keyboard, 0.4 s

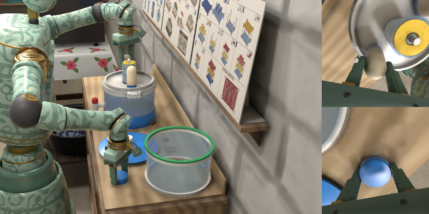R -124 825 1157, 0 100 1, -46 1 -89, 56. L -138 600 1697, 0 100 0, -73 0 -69, 39. Base. Camera 848, 1 44 90, 100 -2 0

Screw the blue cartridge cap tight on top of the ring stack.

R> x6 L> f1 w1 z12
